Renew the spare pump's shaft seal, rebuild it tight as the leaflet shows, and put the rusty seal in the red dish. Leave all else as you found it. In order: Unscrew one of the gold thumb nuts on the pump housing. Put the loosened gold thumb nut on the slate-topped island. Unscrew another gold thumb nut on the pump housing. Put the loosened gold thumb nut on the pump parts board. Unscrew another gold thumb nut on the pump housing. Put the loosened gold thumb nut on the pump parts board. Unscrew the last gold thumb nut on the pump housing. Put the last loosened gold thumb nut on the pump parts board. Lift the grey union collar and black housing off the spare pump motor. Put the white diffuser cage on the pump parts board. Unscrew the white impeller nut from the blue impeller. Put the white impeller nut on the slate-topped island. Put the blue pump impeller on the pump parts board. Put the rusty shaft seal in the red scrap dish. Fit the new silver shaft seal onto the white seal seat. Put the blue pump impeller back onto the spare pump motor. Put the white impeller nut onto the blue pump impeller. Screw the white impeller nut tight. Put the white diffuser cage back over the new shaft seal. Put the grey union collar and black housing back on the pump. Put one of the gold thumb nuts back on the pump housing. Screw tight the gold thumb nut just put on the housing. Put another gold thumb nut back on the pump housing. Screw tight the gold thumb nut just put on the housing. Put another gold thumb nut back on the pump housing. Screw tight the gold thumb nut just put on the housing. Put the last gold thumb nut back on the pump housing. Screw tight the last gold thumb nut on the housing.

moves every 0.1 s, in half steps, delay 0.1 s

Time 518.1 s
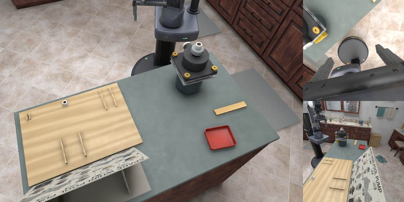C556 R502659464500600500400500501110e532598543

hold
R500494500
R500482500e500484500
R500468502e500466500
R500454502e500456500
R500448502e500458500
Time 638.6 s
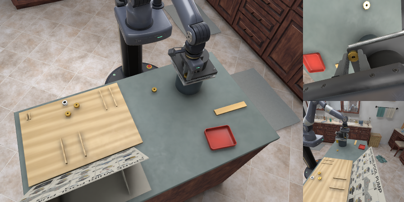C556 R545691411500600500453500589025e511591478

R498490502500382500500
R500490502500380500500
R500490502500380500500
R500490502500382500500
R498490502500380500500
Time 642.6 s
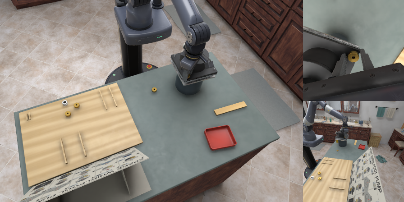C556 R545691411500600500437500423035e512591477

R498498502498620500500
R498498502498618500500
R500498502500618500500
R498500502500622498500
R498500502500620498500
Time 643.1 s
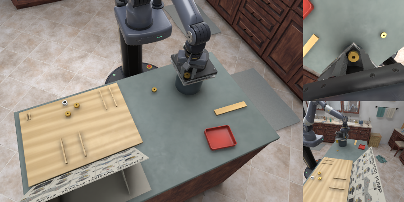C556 R545691411500600500403500523035e512591478

R498498502500622500500
R500498502500618500500
R500498502500620500500
R498498502500620500500
R498498502498620500500
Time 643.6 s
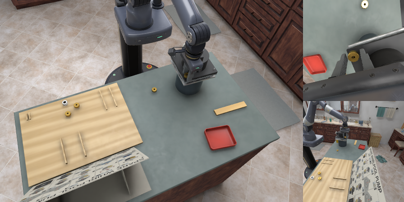C556 R545691411500600500480500598035e512591478

R498498502498620500500
R498498502500620500500
R498500502500612500465
R500500502500570500500
R500498502
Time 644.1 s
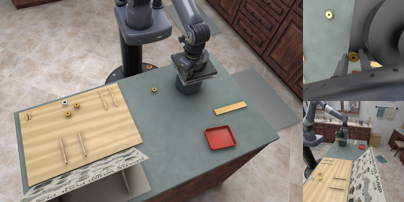C556 R545691411500600500577500564025e512591478

R500498502500504500500
R500496502500492500500
R500494502500450500500
R500492502500404500500
R500490502500384500500
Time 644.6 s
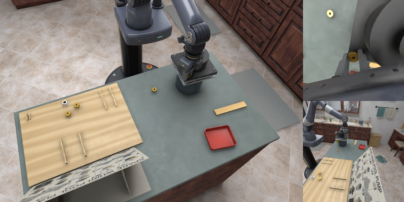C556 R545691411500600500560500580024e512591478

R500488502500378500500
R500488502500380498500
R500488502500382498500
R500488502500382500500
R500488502500380500500
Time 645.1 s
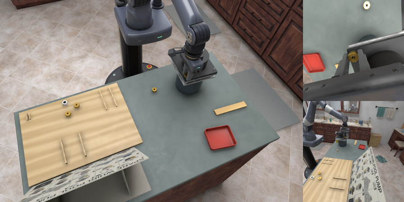C556 R545691411500600500444500583024e512591478

R500488502500382500500
R500488502500378500500
R500488502500378500500
R500488502500380500500
R500488502500380500500
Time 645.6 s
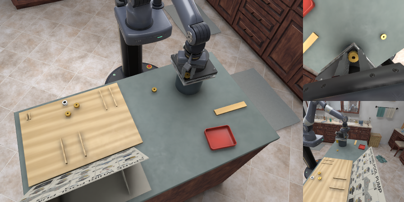C556 R545691411500600500401500486024e512591478

R500488502500380500500
R498488502500380500500
R498488502500380500500
R498488502500380500500
R500488502500382500500
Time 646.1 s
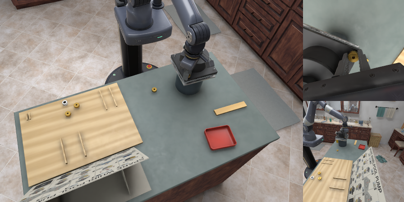C556 R545691411500600500460500408024e511590478

R500488502500380500500
R498488502500380500500
R498488502500380500500
R498490502500380500500
R498490502500380500500
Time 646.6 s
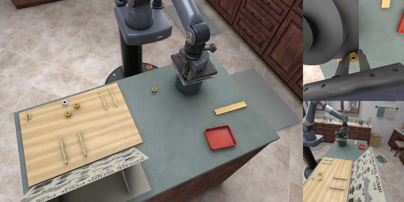C556 R545691411500600500573500432024e512591478

R498490502500380500500
R498490502500378500500
R498490502498388500500
R500490502498430500500
R500490502500474500500
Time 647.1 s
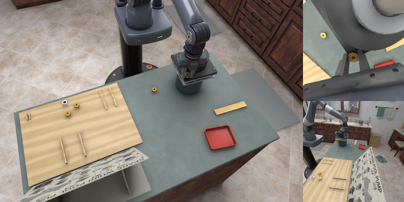C556 R545691411500600500598500521024e511590478

hold
hold
R498490502500500500510
hold
hold
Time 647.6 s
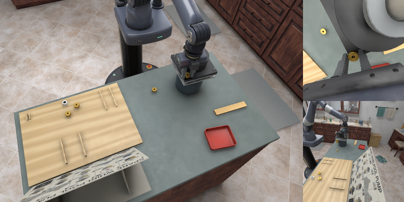C556 R545689411500600500597500524032e512591478

hold
R498502502500510500500
R498502502500550500500
R500504502500594500500
R500504502500616500500
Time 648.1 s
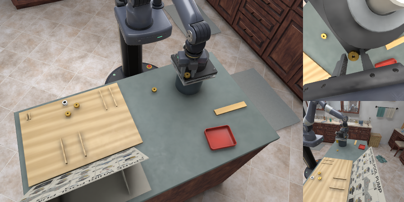C556 R545690411500600500599500488034e512591478

R498504502500620500500
R498502502498620500500
R498500502498622500500
R498498502500620500500
R498498502500620498500
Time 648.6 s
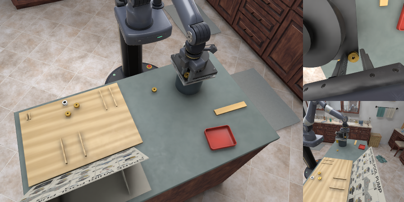C556 R545691411500600500542500409034e512591478

R498498502500620498500
R498498502500622500500
R500498502500622500500
R500498502500618500500
R498498502500618500500
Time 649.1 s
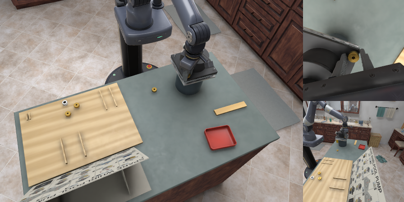C556 R545691411500600500436500423034e512591478

R498500502500620500500
R498500502500622500500
R500498502500622500500
R500498502498622500500
R498498502498620500500
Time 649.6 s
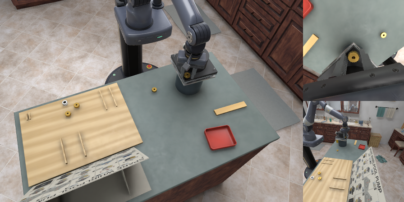C556 R545691411500600500406500535034e512591478

R498498502500620498500
R498498502500620498500
R498498502500618500500
R498498502500620500500
R500498500498622500500
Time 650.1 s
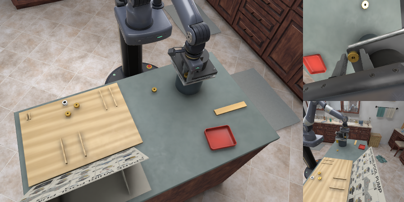C556 R545691411500600500490500599034e512591478

R500498500498622500500
R498498502500618500500
R498498502500612500466
R498500502500570500500
hold
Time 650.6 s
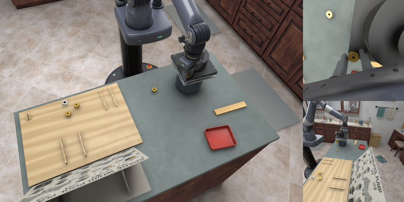C556 R545691411500600500577500564025e512591478

hold
R498498502500492500500
R498496502500450500500
R498494502500406500500
R498492502500386500500
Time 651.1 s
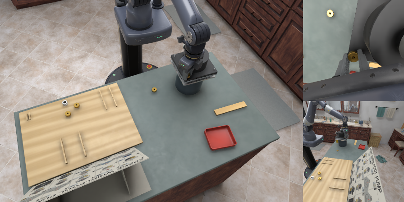C556 R545691411500600500560500580023e512591478

R498490502500380500500
R498490502500380500500
R498490502500378500500
R498490502500378500500
R498490502500382500500
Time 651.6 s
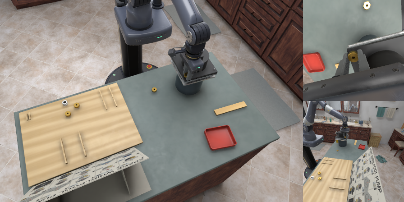C556 R545691411500600500454500589023e511591478

R498490502500380500500
R498490502500380500500
R498490502500380500500
R498490502500380500500
R498490502500380500500
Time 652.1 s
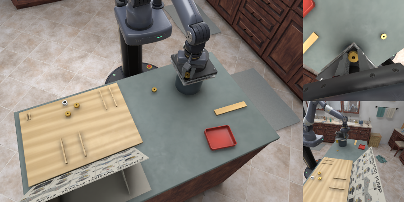C556 R545691411500600500401500486023e511590478

R498490502500380500500
R498490502500380500500
R500490502500380500500
R500490502500382500500
R500490502500382500500
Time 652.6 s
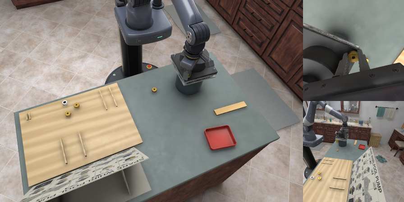C556 R545691411500600500459500409023e511591478

R498490502500378500500
R498490502500380500500
R498490502500380500500
R500490502498378500500
R500490502498378500500
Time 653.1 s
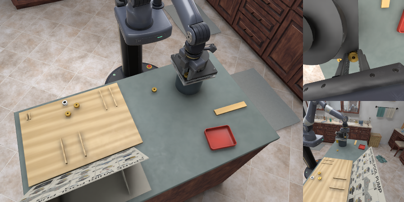C556 R545691411500600500573500432023e511591478

R500490502500380500500
R500490502500382500500
R498490502500386500500
R498490502500428500500
hold
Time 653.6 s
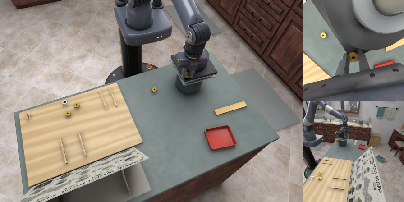C556 R545690411500600500598500522023e511591478

R500490502500496500500
hold
hold
R498490502500500500511
hold
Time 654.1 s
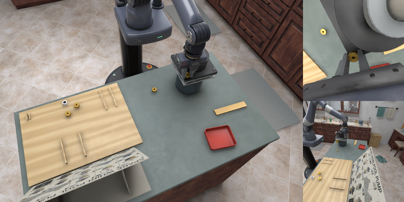C556 R545690411500600500597500524025e511591478

hold
hold
R498504502500508500500
R500504502500544500500
R500504502500584500500
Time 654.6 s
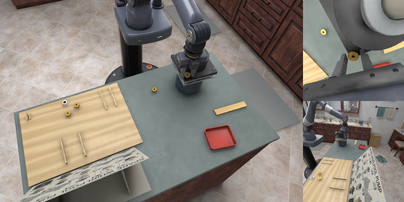C556 R545690411500600500600500510034e511591478

R498504502500602500500
R498502502500604500500
R498500502500604500500
R498500502500606500500
R498500502500604500500
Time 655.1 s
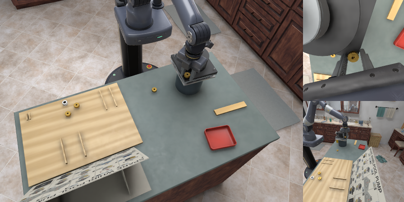C556 R545691411500600500564500423034e512591478

R498498502500604500500
R500498502500604500500
R500498502498606500500
R498498502498608500500
R498498502500598500466
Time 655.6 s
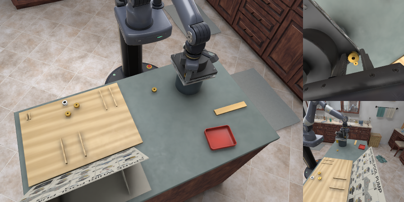C556 R545691411500600499471499404034e512591478

R498498502500560500500
R498498502500522500500
R498498502
R498498502500492500500
R498496502500456500500
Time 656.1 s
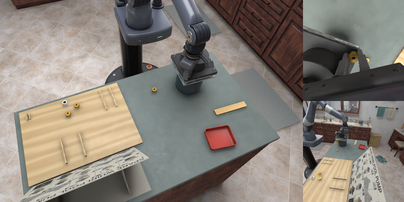C556 R545691411500600500447500415023e512591478

R498492502500416500500
R498490502500398500500
R498488502500394500500
R498488502500394500500
R498488502500394500500
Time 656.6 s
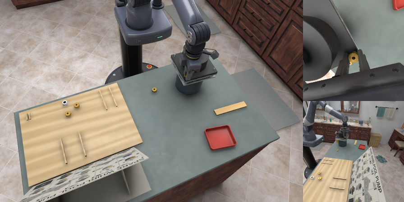C556 R545691411500600500533500406023e511591478

R498488502500394500500
R498488502500394500500
R498488502500392500500
R498488502500394500500
R498488500500396500500
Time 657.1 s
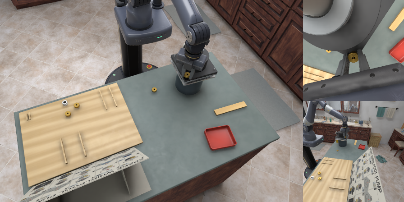C556 R545691411500600500597500476023e511590478

R498488500500400500500
R498488500500436500500
hold
hold
R500502502500500500500
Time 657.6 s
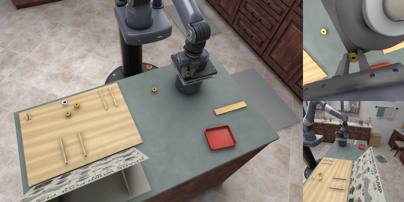C556 R545689411500600500597500523023e511590478

R500500502
R498488502
R498474502
R498464502500504500500
R491462502500510500500
